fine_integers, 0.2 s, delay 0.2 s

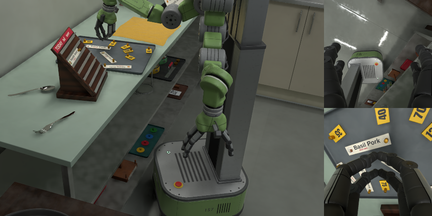R 461 -353 84, 17 -12 -98, -79 58 -21, 0, tips 18 -7 146, 18 5 146, -18 6 147, -18 -6 147. L 186 583 90, 0 0 -100, 100 -8 0, 126, tips 18 74 147, 18 -74 147, -18 -74 147, -18 74 147. Base. Camera 549 1551 927, -17 -81 -56, -98 18 4
46077,-35297,8448,-13716,26977,-2777,0,1839,-668,14635,1842,499,14636,-1842,577,14672,-1842,-567,14688,18618,58257,9036,-23065,-21308,-40,12610,1842,7400,14657,1842,-7407,14654,-1842,-7407,14654,-1842,7408,14654,0,0,0

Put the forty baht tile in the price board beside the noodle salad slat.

44865,-37151,7947,-14445,26963,-2137,2124,1839,-2054,14664,1842,2042,14646,-1842,2032,14612,-1842,-2073,14628,18623,58277,9017,-23070,-21314,-40,12610,1842,7400,14657,1842,-7407,14654,-1842,-7407,14654,-1842,7408,14653,-4,-12,1
